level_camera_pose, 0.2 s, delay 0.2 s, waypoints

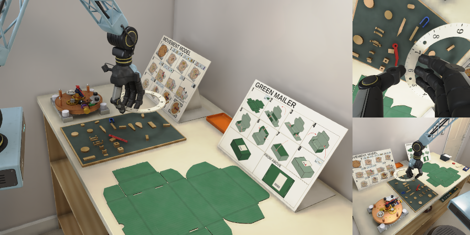R -163 665 1316, 3 100 3, 53 -4 85, 17, tips 0 -24 175, 30 23 178, 0 16 177, -30 23 178. Base. Camera 804, 2 47 88, 100 -5 0
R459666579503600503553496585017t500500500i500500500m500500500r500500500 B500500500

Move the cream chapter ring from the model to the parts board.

R465673575504600503550496586003t500528488i500482494m500483493r500482494
